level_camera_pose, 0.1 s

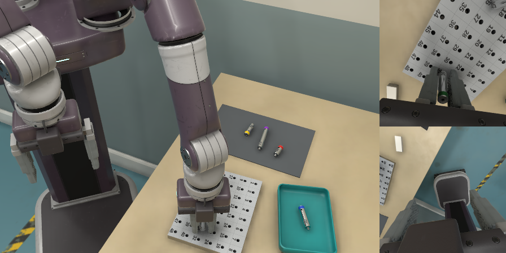R -222 514 436, 0 100 0, -96 0 -29, 94. L 19 691 430, 0 100 0, 100 0 4, 21. Camera 722, -1 70 72, 100 1 0
R444629359500600500404500471094 L505673357500600500600500504021

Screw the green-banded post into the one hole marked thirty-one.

L505673358500600500587500549021
